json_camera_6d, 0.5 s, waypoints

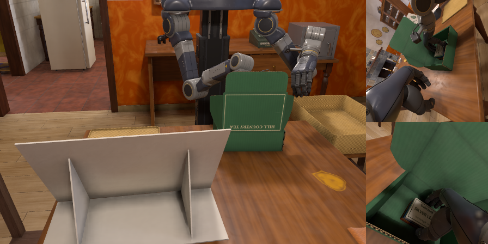R 233 19 1098, 1 90 43, 0 43 -90, 67, tips 14 5 124, 22 88 126, 4 87 125, -12 88 122, -27 87 109. L 452 -112 1156, 13 97 19, 70 -23 68, 30, tips 15 -24 124, 21 -69 125, 4 -70 125, -13 -70 121, -27 -72 109. Base. Camera 1304, 0 -90 -43
{"right": {"position": [0.233, 0.019, 1.098], "rotation": [1.000, -0.008, -0.001, 0.003, 0.427, -0.904], "gripper": 0.067, "thumb": [0.014, 0.005, 0.124], "index": [0.022, 0.088, 0.126], "middle": [0.004, 0.087, 0.125], "ring": [-0.012, 0.088, 0.122], "little": [-0.027, 0.087, 0.109]}, "left": {"position": [0.452, -0.112, 1.156], "rotation": [-0.700, -0.046, 0.713, 0.702, -0.225, 0.675], "gripper": 0.030, "thumb": [0.015, -0.024, 0.124], "index": [0.021, -0.069, 0.125], "middle": [0.004, -0.070, 0.125], "ring": [-0.013, -0.070, 0.121], "little": [-0.027, -0.072, 0.109]}, "base": [0.000, 0.000, 0.000]}

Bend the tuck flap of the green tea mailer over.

{"right": {"position": [0.233, -0.001, 1.091], "rotation": [1.000, -0.008, -0.001, 0.003, 0.427, -0.904], "gripper": 0.066, "thumb": [0.015, 0.006, 0.124], "index": [0.021, 0.088, 0.126], "middle": [0.004, 0.088, 0.125], "ring": [-0.012, 0.088, 0.122], "little": [-0.027, 0.089, 0.109]}, "left": {"position": [0.451, -0.112, 1.156], "rotation": [-0.697, -0.045, 0.716, 0.705, -0.221, 0.673], "gripper": 0.030, "thumb": [0.015, -0.024, 0.124], "index": [0.021, -0.070, 0.125], "middle": [0.004, -0.070, 0.125], "ring": [-0.013, -0.070, 0.121], "little": [-0.027, -0.072, 0.109]}, "base": [0.000, 0.000, 0.000]}
